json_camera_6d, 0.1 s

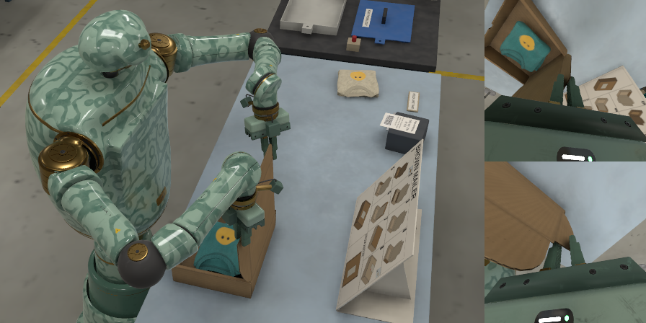R 1 177 1491, 1 75 66, 58 53 -62, 17. L 75 -16 1713, 10 86 50, 91 -28 30, 9. Base. Camera 1366, -1 -75 -66
{"right": {"position": [0.001, 0.177, 1.491], "rotation": [0.815, -0.392, 0.427, 0.580, 0.532, -0.617], "gripper": 0.017}, "left": {"position": [0.075, -0.016, 1.713], "rotation": [-0.400, -0.427, 0.811, 0.911, -0.282, 0.301], "gripper": 0.009}, "base": [0.000, 0.000, 0.000]}

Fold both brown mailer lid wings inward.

{"right": {"position": [-0.002, 0.174, 1.494], "rotation": [0.871, -0.340, 0.355, 0.491, 0.571, -0.657], "gripper": 0.008}, "left": {"position": [0.072, -0.015, 1.711], "rotation": [-0.498, -0.392, 0.773, 0.858, -0.348, 0.377], "gripper": 0.005}, "base": [0.000, 0.000, 0.000]}
